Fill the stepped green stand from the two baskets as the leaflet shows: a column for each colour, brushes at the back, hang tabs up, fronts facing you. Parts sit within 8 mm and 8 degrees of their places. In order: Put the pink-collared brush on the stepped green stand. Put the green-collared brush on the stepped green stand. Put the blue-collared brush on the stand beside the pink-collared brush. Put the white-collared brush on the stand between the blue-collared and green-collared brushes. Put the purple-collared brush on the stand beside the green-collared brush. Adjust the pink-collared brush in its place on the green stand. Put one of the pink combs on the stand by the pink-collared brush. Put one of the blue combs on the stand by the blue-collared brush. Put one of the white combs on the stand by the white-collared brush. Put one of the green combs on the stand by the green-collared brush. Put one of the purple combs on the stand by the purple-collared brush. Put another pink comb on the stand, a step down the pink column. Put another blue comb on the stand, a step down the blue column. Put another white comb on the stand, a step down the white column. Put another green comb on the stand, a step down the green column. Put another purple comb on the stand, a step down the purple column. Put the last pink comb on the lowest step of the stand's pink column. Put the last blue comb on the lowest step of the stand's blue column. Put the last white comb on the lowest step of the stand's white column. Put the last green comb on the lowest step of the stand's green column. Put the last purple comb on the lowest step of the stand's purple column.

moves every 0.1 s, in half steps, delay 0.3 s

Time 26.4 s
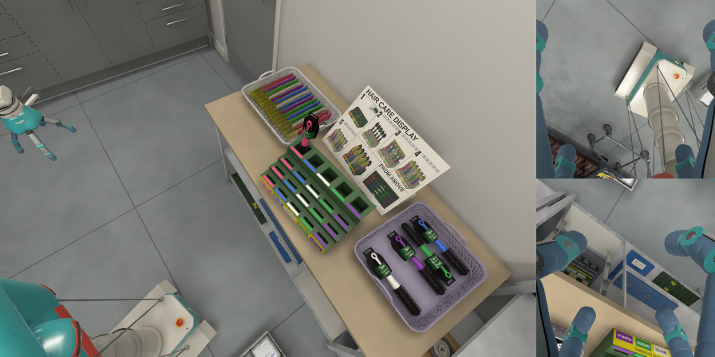C562 R515681216500600501458499591076t500455623i544500623m500545623r455500623e491648151 L336669368501600500584499555126t500573623i573500623m500427623r427500623e275629331

B514500483
B526499471
R507502502 L510500505 B536499461
B545499451
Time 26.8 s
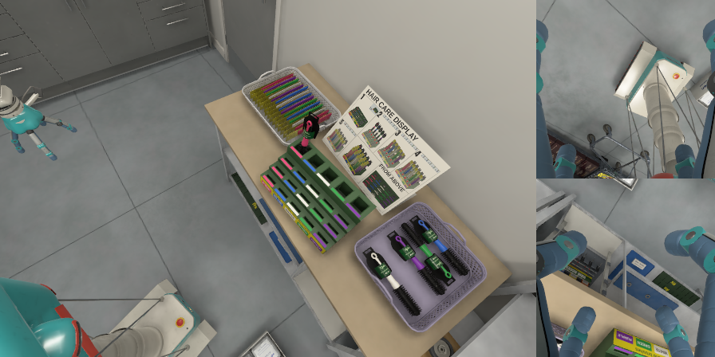C562 R515681215500600501459499591076t500455623i544500623m500545623r455500623e491648150 L337669368501600500584499554126t500573623i573500623m500427623r427500623e276629333

R497496499 B553498441
R502500499 B557496436
B559495431
L501498497 B558494434
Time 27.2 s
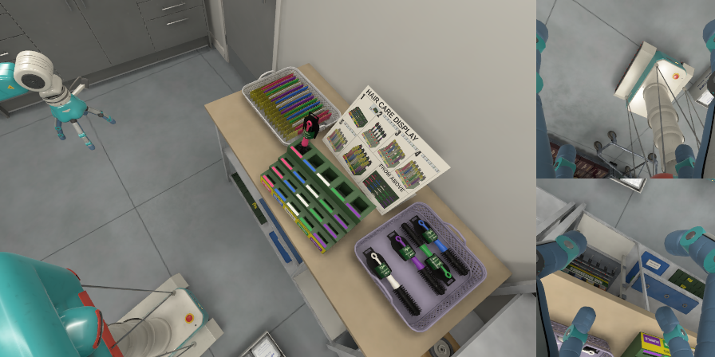C562 R524681206500600501471499596076t500455623i544500623m500545623r455500623e491648144 L367669381501600500591499542126t500573623i573500623m500427623r427500623e302629354

B555492447
B550491459
B542490469
L496496500 B531489483
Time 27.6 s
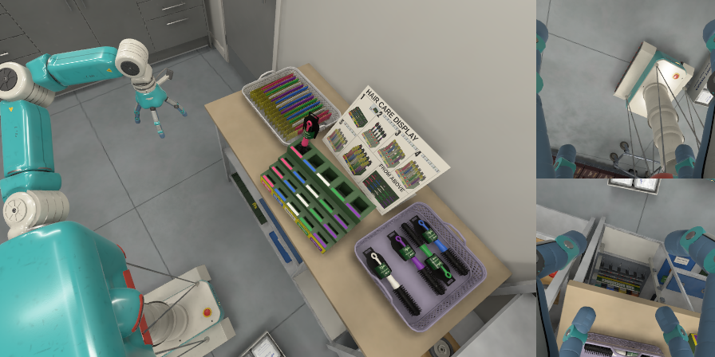C562 R534681187500600501494499600076t500455623i544500623m500545623r455500623e487648135 L423669394501600500598499520126t500573623i573500623m500427623r427500623e353629382

R496496501 L492496501 B520487499
B510486513
B510486525
R496496500 L493496498 B519487528
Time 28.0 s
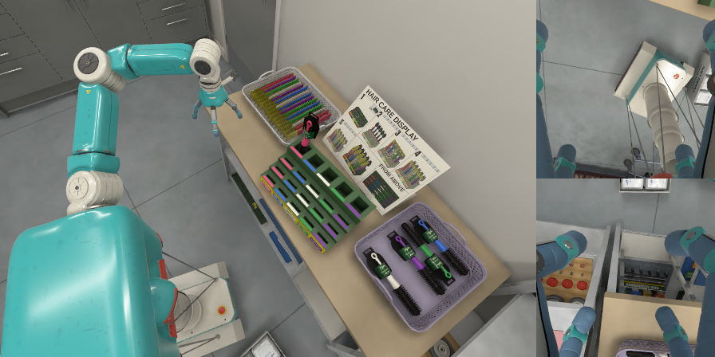C562 R540681174500600501510499599076t500455623i544500623m500545623r455500623e484648130 L463669396500600500600500504126t500573623i573500623m500427623r427500623e391629396

L504500499 B532488543
R512504504 L508502504 B544491565
B553492581
R501496504 L496498501 B560496591
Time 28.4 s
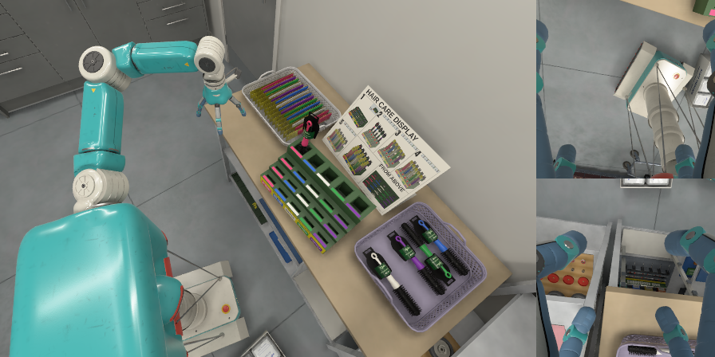C562 R544680177501600501509499600076t500455623i544500623m500545623r455500623e492648133 L464668398501600500600499505126t500573623i573500623m500427623r427500623e395629398

L497498499 B564499593
B565501592
R500498504 L500500504 B561503585
B555505571
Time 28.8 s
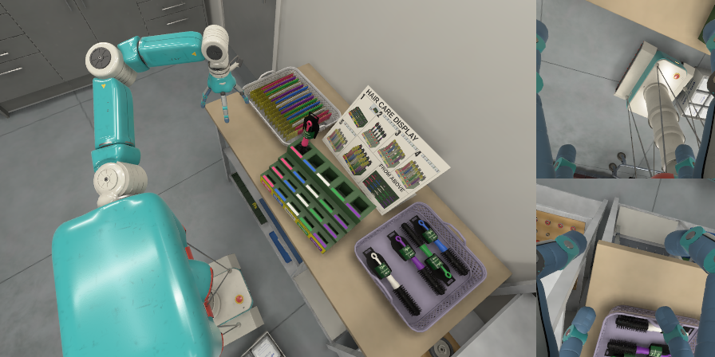C562 R574681204500600501495499600076t500455623i544500623m500545623r455500623e528648153 L464668412501600500598499519126t500573623i573500623m500427623r427500623e394629402

R494496496 L497496497 B546507550
B535508528
R497498497 L500498500 B521510507
R496496491 L500496496
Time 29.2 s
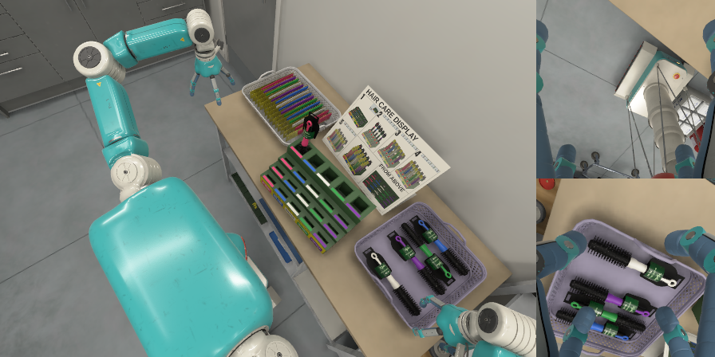C562 R607681253500600501472499596076t500455623i544500623m500545623r455500623e574649192 L451669428501600500591500542126t500573623i573500623m500427623r427500623e385629401

hold
hold
L499498503
hold
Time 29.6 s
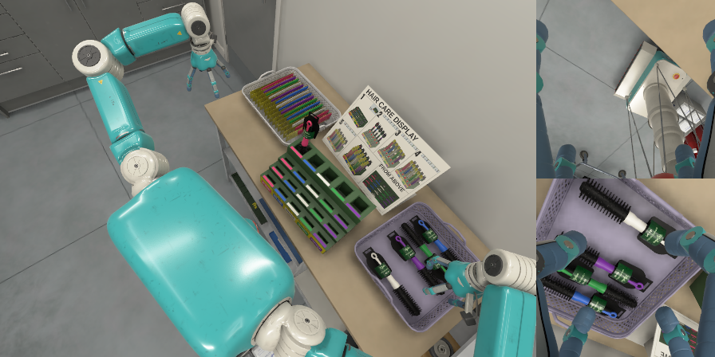C562 R616681269500600500466500594076t500455623i544500623m500545623r455500623e586648205 L450669435500600500588500547126t500573623i573500623m500427623r427500623e386629403

hold
hold
hold
hold
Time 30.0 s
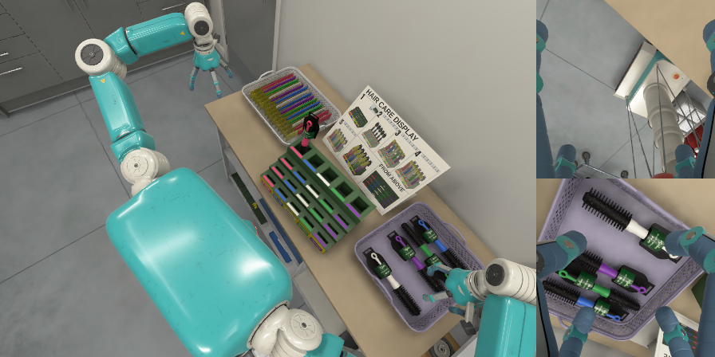C562 R616681267500600501467499594076t500455623i544500623m500545623r455500623e585648203 L451669435501600500589500546126t500573623i573500623m500427623r427500623e387629404

hold
R499500498 L499500498 B500500500
R497508499e503518501 L499510498e500522506
R497524499e503538503 L497524499e502546510
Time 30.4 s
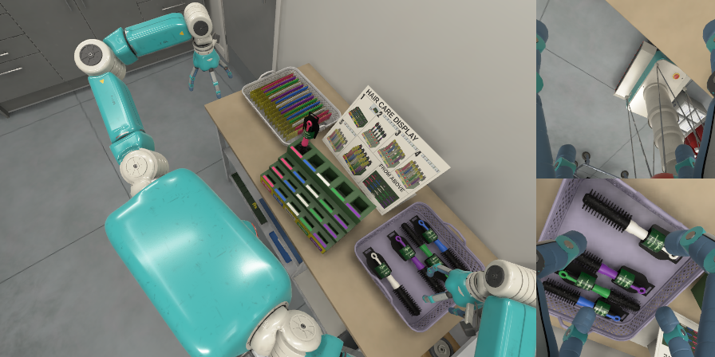C562 R615681266500600501467499594076t500455623i544500623m500545623r455500623e585648203 L451669434501600500589500546126t500573623i573500623m500427623r427500623e387629404

R501540502e503552503 L501540502e502560510
R501550502e504556500 L501550502e501564508
R499550498e503554501 L499550498e499564509
R499544496e503550501 L497542497500500500500e500556506
